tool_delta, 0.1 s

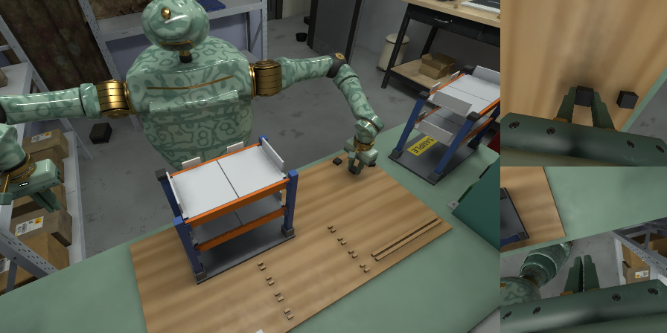R -513 520 396, 0 100 0, -90 0 -44, 4. L 371 774 727, -1 100 0, -57 0 82, 26. Base. Camera 813, -3 71 70, 100 5 0

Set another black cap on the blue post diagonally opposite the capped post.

R500500500500500500503 L519497463500500513474 B500500500
